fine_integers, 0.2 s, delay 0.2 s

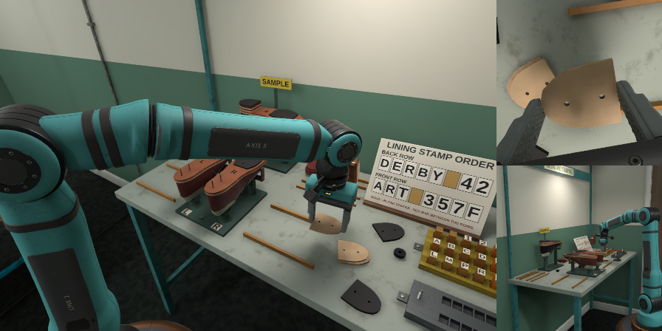R 442 -458 97, 0 0 -100, 17 99 0, 72. Camera -123 -499 611, 78 34 -52, 36 -93 -7
44206,-45784,9749,2620,31292,-52,7162

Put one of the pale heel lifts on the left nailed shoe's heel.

45154,-36478,14322,8240,30248,47,6046
